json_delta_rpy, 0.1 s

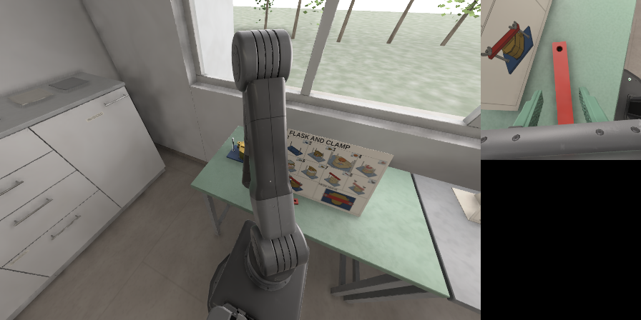R 337 50 913, 17 -47 -87, -94 -33 -1, 53. Base. Camera -96 35 1564, 62 29 -73, 42 -91 0

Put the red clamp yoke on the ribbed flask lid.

{"arm": {"position": {"x": 0.0, "y": -0.3, "z": -1.0}}}
